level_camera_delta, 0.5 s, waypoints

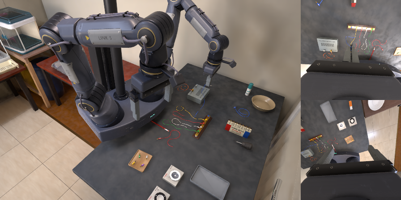R 10 396 411, 0 100 0, -77 0 -64, 110. L 312 626 825, 0 100 -1, -58 0 -82, 2. Base. Camera 882, 1 67 74, 100 -1 0

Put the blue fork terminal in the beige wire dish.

R500500499500500500500 L540421512500495495498
